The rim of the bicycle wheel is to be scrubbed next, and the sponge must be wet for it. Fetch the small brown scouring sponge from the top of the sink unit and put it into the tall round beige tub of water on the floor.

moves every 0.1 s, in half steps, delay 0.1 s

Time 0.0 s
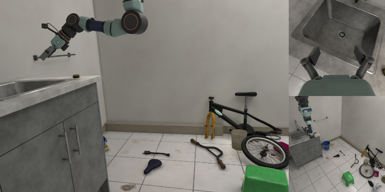C513 R377506514425565491481491598096e493475494

hold
B500499501
B499495505
B498489510
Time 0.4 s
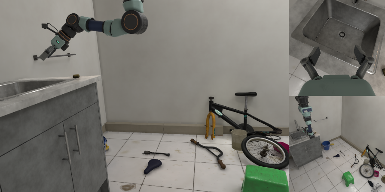C513 R377506514425565491480491598096e493475494

B498482515
B497477520
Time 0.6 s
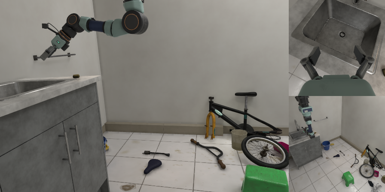C513 R378506514425565489479491597096e495475498

B496472525
B496467529
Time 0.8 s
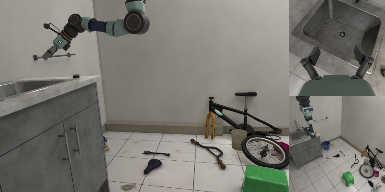C513 R380506516425565487476491597096e497475504

B495461534
B495457538
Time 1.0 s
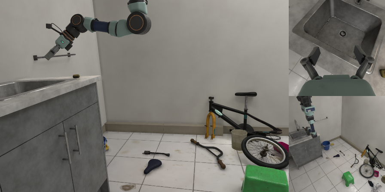C513 R382506518426565484471491595096e500475513

B495453542
B494448546
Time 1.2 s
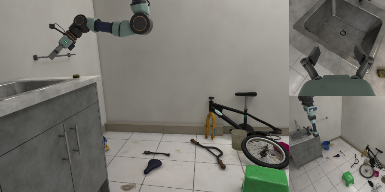C513 R384506521427565479466491593096e502475523

B494444549
B494442552
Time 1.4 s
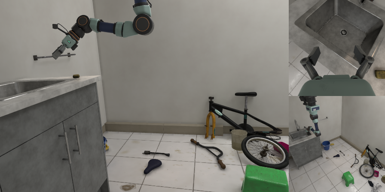C513 R387506525429566474459491591096e505475536

B494439554
B493435558
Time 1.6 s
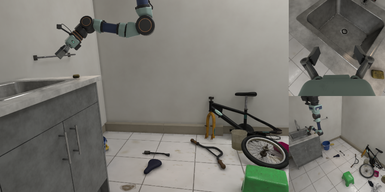C513 R389506529431565468452491587096e506475550

B493433559
B493431561
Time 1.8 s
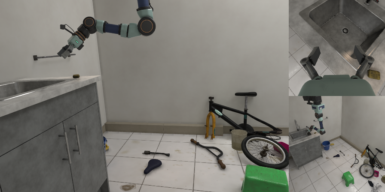C513 R392506535434565463444491582096e506475566

B494429563
B494428564
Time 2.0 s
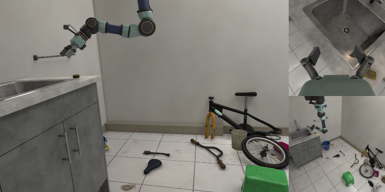C513 R394506540438566457437491577096e505475583

B493428564
B493426566
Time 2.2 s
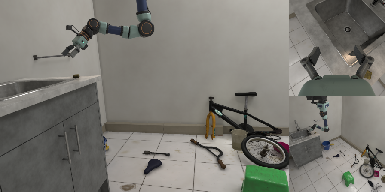C513 R396506546443565451429491570096e502475599

B493427564
B493427565
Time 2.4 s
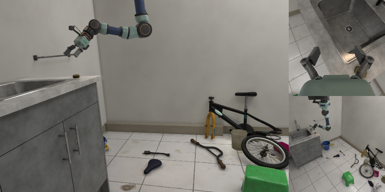C513 R397506552448565445423491563096e497475616

B493428564
B493429563
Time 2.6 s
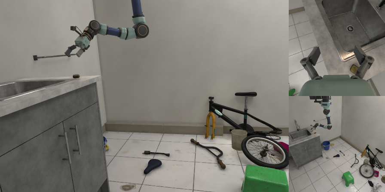C513 R397506559454566440417491555096e491475631

B493431561
B494433559
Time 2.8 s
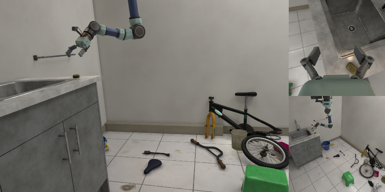C513 R397506564458566437413491549096e487475639

B494436556
B494438555
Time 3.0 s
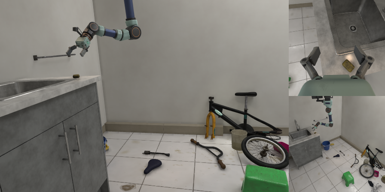C513 R396506570465565433408491539096e475475659

B494442552
B494447548
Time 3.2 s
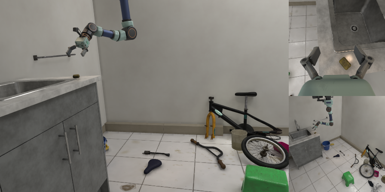C513 R395506576471566430405491531096e467475670

B494450544
B494454541
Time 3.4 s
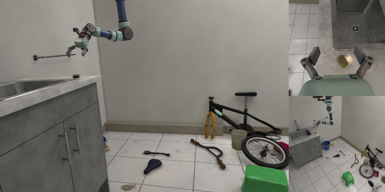C513 R394506580476565428403491524096e459475679

B495459536
B496463532
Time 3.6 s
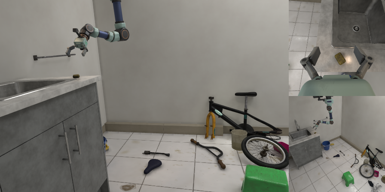C513 R393506584480565427402491518096e452475685

B496468528
B497474524
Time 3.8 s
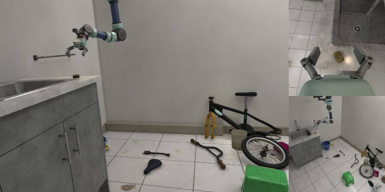C513 R391506587484565426401491514096e446475691

B497480518
B498485513
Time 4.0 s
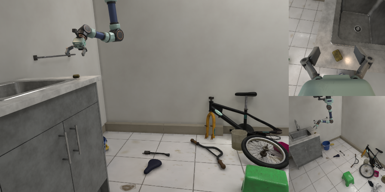C513 R390506588486565426401491510096e442475694

B498490509
hold
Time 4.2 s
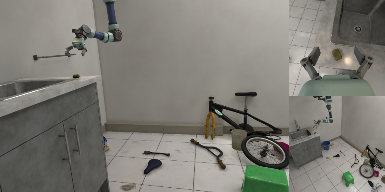C513 R390506589488565425401491509096e440475695

hold
hold
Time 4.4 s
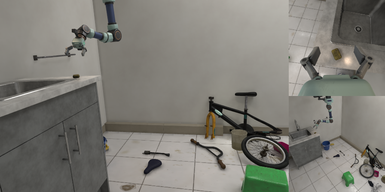C513 R390506590488565425401491508096e440475696

hold
hold
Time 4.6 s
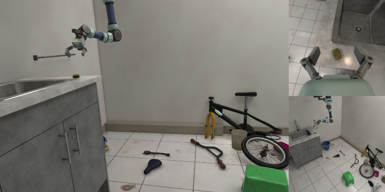C513 R390506590488565425401491508096e440475695

R495510509498492499470
R492522519498484496500
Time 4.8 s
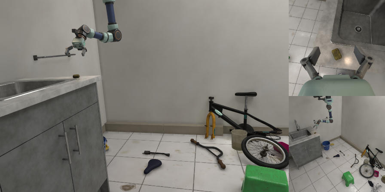C513 R390507590490565425401492506096e441475695

R489534527497478495500
R486544527495472493500
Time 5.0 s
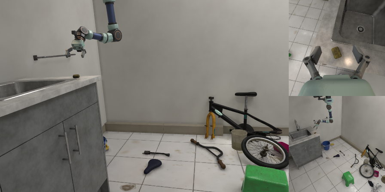C513 R389509592495565424400493500084e441475695

R486548527495470493500
R486550524495472493500
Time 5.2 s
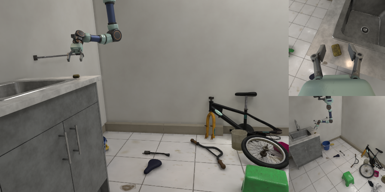C513 R387514595505563423401496489066e441475693

R489548520497474495500
R492544514497478495500
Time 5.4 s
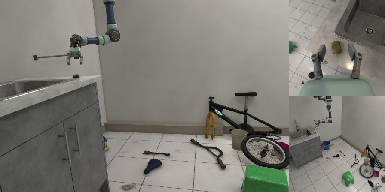C513 R386521598517561422403498477066e437476689

R494534511498484496500
R497522507500490497500
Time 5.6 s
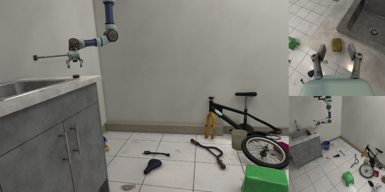C513 R385525600523559423404499471066e434476687

R499512504
hold
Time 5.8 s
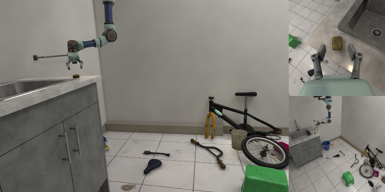C513 R385526600525559423405500469066e433476686

hold
hold
R505516484
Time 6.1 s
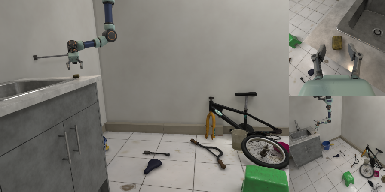C513 R385526600525559423405500469066e433476686

R511532468
R512538463
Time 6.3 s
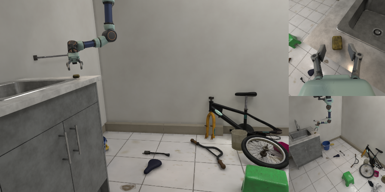C513 R386529598525559423405500469066e431475685

R511538470502498501500
R506530479
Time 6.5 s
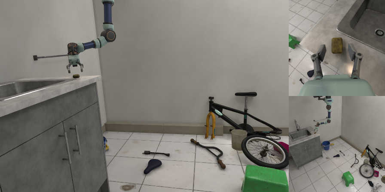C513 R387533594525559424405500469066e429475683

R504522488500500500461
R502514494
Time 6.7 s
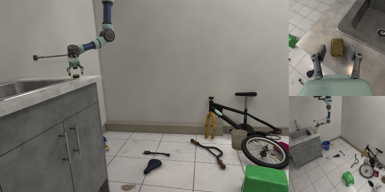C513 R387536592526560424405500468066e428475682

hold
hold
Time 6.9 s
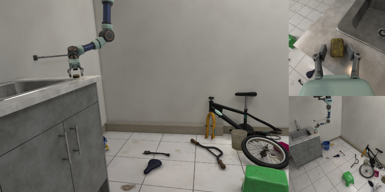C513 R388537591526559424405500468050e428475681

R500500500
hold
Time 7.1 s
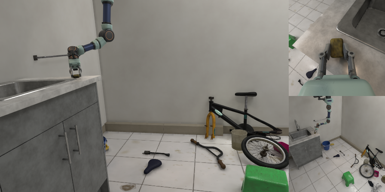C513 R388537591525559424405500468029e428475681

hold
R499484504
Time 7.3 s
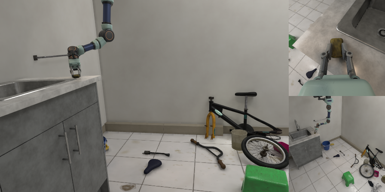C513 R388537591525560424405500468028e428475681

R497466507500502500500
R494460513500510500500
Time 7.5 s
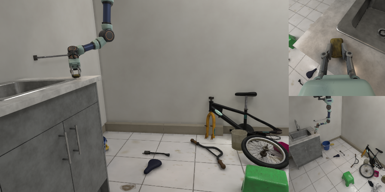C513 R387535592525560424405500469028e429475683

R491462521500520500500
R489468530500530500500
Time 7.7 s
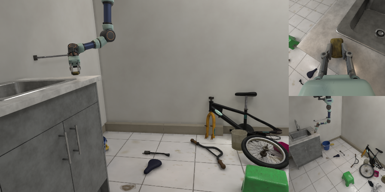C513 R387530593521560423404500473028e433476686

R484472536500534500500
R482474542500536500500
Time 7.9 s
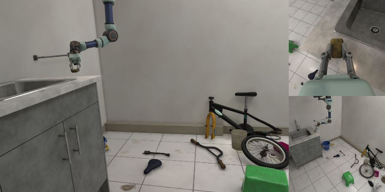C513 R385527597512560421401500485028e438475690

R478476547500538500500
R477482554500538500500
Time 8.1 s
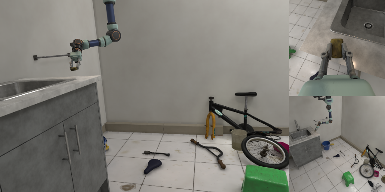C513 R383525601504560420400500495028e441475692

R477486558500536500500
R474488564500538500500
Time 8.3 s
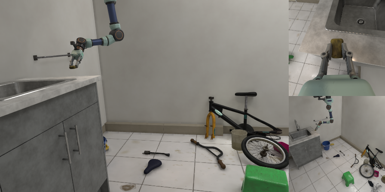C513 R380522608490560421401500513028e450474697

R472490567499538502500
R470492573499538502500
